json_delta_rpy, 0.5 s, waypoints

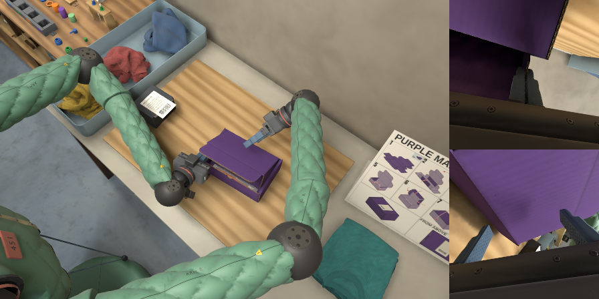R 828 -128 132, -72 31 -61, -68 -16 72, 110. L 697 -46 125, 93 23 -29, -26 96 -7, 2. Base. Camera 375 -477 1108, 32 35 -88, 72 -69 -1

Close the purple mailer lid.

{"right": {"position": {"x": -17.7, "y": 7.0, "z": -14.8}, "rotation": {"roll": 0.4, "pitch": -2.3, "yaw": 0.1}}, "left": {"position": {"x": 0.1, "y": 0.2, "z": -0.4}, "rotation": {"roll": -0.2, "pitch": 0.0, "yaw": 0.0}, "grip": 0.00}}
